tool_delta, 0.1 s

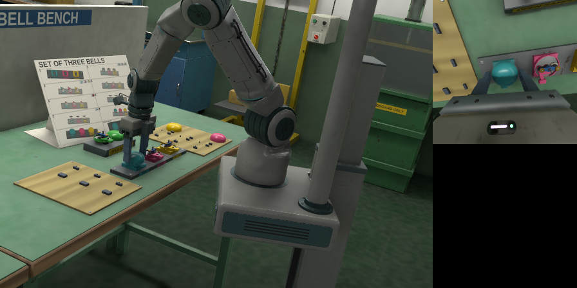R -157 552 1404, 0 100 0, 50 0 87, 63. Base. Camera 595, 5 32 94, 99 -15 0

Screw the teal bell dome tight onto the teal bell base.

R500500500500500500504 B500500500
